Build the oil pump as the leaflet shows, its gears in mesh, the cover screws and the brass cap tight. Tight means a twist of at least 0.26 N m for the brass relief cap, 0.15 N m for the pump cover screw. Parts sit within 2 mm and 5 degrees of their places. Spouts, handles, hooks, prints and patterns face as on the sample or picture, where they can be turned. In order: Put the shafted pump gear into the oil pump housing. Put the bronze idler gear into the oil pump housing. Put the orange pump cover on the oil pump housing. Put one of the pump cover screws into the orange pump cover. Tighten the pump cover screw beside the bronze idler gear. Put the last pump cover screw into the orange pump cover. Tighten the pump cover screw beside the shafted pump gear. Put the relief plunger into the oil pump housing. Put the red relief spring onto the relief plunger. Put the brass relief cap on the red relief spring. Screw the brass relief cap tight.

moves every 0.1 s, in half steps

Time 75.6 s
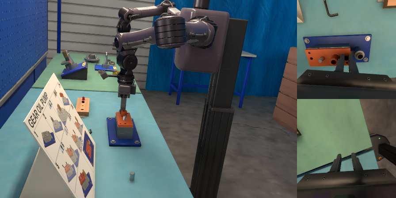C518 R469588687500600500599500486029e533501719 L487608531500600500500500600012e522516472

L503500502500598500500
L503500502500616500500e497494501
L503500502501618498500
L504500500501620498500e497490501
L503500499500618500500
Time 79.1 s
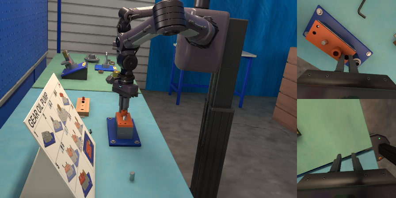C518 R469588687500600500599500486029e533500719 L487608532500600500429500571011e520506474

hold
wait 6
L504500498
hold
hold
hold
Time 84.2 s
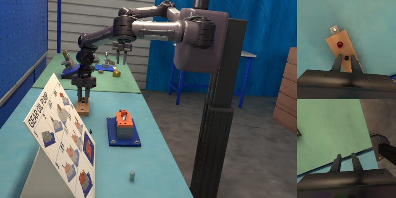C518 R469588687500600500599500486029e533501719 L434620586500600500595500468026e483523538

hold
L502498497
hold
hold
hold
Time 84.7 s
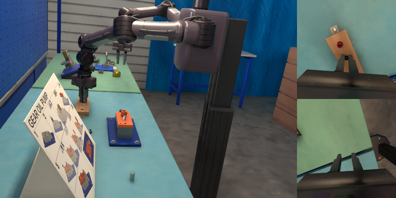C518 R469588687500600500599500486029e533501719 L434620586500600500595500468011e483523537

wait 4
L502498497
hold
hold
L502478497
L505458496500498500500
L512450484500490500500e500466481
L525454469500482500500e503462462
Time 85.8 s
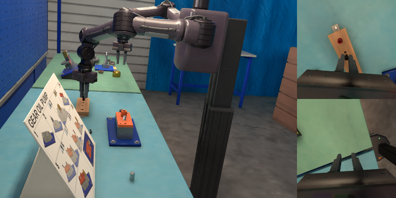C518 R469588687500600500599500486029e533501719 L435612584499600500596501473011e483518534

L539458447500466500500e509456434
L552466426501452498500e516466415
L558472416501442498500e524470411
L559474416501438498500e530470417
L559480419498434499500e535484416
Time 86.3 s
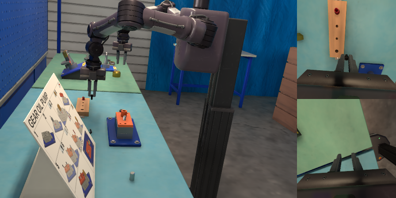C518 R469588687500600500599500486029e533501719 L449604564499600500598500522011e489508510

L557482422498432499500e539484425
L557484422499430497500e545486427
L557484422501430498500e551498424
L555484421500428500500e555494429
L554484423500428500500e559484438
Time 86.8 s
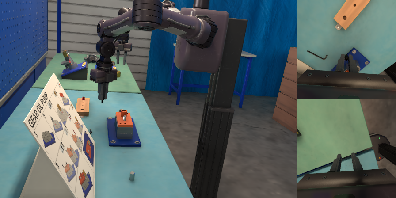C518 R469588687500600500599500486029e533501719 L464599543499600500563500578011e503505488

L556484424500428500500e565494440
L556482424500430500500e572508439
L558482421499432497500e578516441
L559484419499432497500e581520448
L557488418500436500500
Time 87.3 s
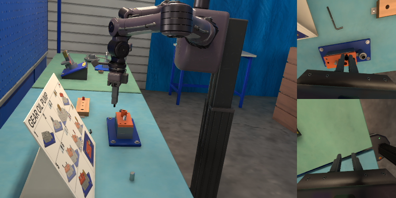C518 R469588687500600500599500486029e533501719 L478595524500600500508500600011e525507471

L557492418500440500500
L551500428498452499500
L543508440498464499500e567522484
L533518457498474499500e550514489
L522526474500484500500
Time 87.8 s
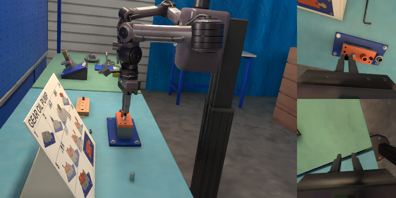C518 R469588687500600500599500486029e533501719 L491597506500600500465500594011e548515463

L511526486500492500500
L506518494
L503510499
L502506501
L502504501
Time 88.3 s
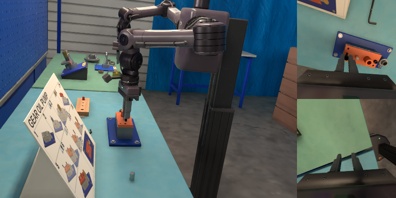C518 R469588687500600500599500486029e533501719 L492602505500600500463500593011e550517463

hold
hold
L503498499
hold
L502500501
L502506501
